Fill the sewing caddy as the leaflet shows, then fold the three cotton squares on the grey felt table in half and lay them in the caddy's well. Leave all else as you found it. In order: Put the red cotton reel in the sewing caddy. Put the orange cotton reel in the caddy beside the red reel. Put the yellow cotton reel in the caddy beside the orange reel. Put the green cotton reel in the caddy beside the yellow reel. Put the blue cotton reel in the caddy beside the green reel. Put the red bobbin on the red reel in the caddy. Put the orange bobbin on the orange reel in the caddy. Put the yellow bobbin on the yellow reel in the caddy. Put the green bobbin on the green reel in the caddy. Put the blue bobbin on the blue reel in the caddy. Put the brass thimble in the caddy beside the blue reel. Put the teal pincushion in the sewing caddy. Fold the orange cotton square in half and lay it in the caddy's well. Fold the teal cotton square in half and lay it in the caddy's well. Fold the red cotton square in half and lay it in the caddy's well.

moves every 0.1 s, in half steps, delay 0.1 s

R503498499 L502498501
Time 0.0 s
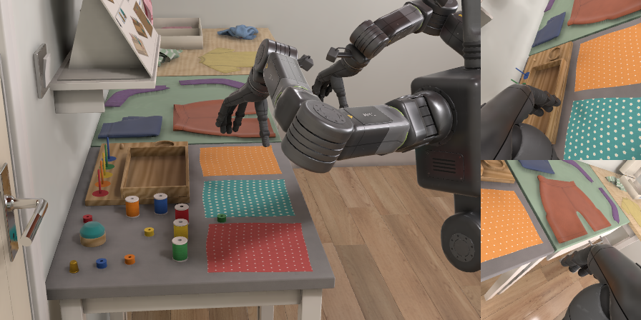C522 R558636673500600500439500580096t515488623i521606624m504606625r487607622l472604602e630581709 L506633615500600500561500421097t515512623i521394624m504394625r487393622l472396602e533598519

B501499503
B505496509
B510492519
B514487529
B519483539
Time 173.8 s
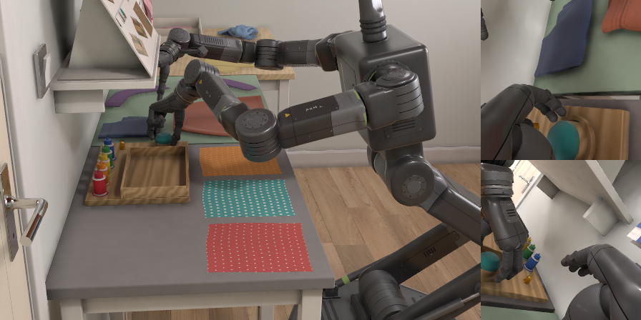C522 R437642732477582447468443425096t515488623i521606624m504606625r487607622l472604602e526630796 L450664693479595478573500431063t515492625i523415626m507415625r490460566l479461559e512634618

L503470499e493478502
L502472501501500498500t500498500i500502500m500503500
L501478498504498495500t500493500i500508500m500509500
L501484496510498491500t500489500i500512500m500512500
L500488494516498487500t500489500i500512500m500512500
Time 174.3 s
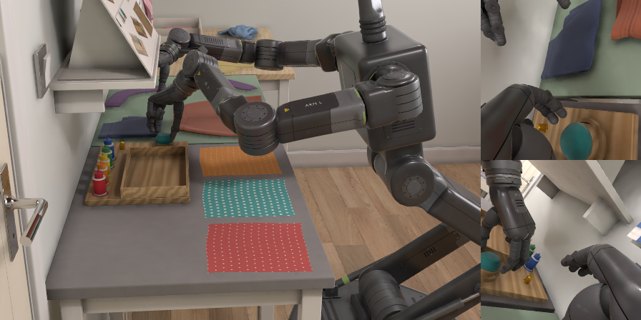C522 R437642732478582447468443425096t515488623i521606624m504606625r487607622l472604602e526630796 L449658693481596479573500432053t515488625i523420626m507420626r490460566l479461560e511630618

L499486491520496482500t500490500i500512500m500513500
L498484493523496481500t500490500i500513500m500513500
L500484494523496481500t500490500i500512500m500511500
L500488494517498485500t500489500i500506500
L500492494511498489500t500497499i500503499m500503499
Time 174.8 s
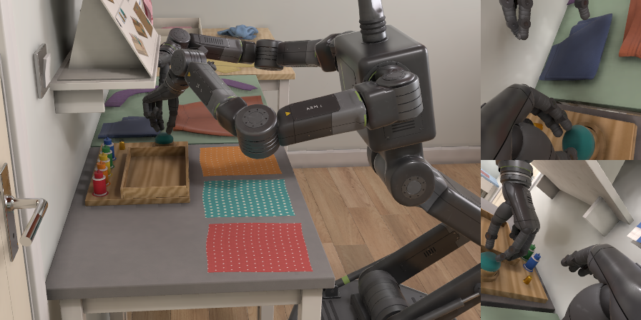C522 R437642732477582447468443425096t515488623i521606624m504606625r487607622l472604602e526630796 L449656692497600497575500434018t515472625i524439626m507440626r490460566l479461560e512631616

L501494496t500492497i499505498m499505498r500500498l500500499
L503496499t500497500i500501500m500501500r500499500l501500500
Lt500495499i500502500m500502499
Lt501491497i500503499m500504498r500500498l500499498
Lt500500501i500499500m500498500r500501500l499500500
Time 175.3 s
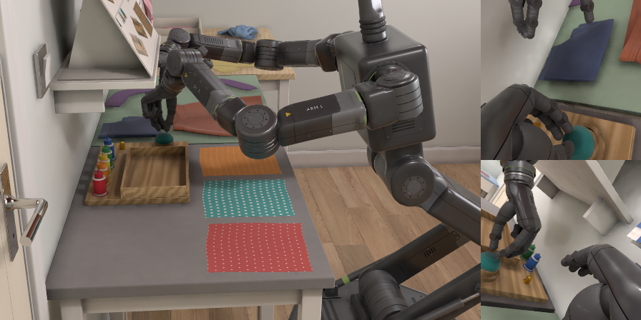C522 R437642732477582447468443425096t515488623i521606624m504606625r487607622l472604602e526630796 L449655692500600500576500434005t516463623i523443625m506444624r490459566l479461559e512631616

Lt499503502l500500501
Lm500496502r500500502
L503500499m500499501
L503502499
L503506499
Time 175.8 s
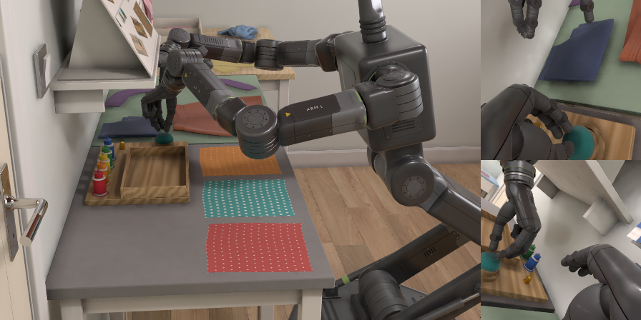C522 R437642732477582447468443425096t515488623i521606624m504606625r487607622l472604602e526630796 L449655692500600499576500434009t515465625i523442625m506441625r490460566l479461560e512632616

L503510499
L503512497
L503512497
L501512496
L501514498501500498500
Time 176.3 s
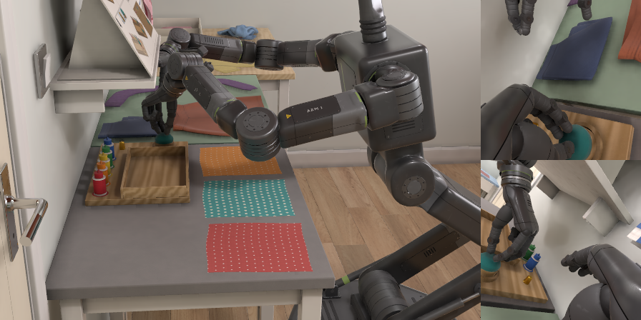C522 R437642732477582447468443425096t515488623i521606624m504606625r487607622l472604602e526630796 L450657692500600500575500434008t515465625i523442625m506442625r490460566l479461560e512633616

L501516498
hold
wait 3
Lt501500499
Rr500499500 L503516497
Ri501500500m501500500r500480501l501492504
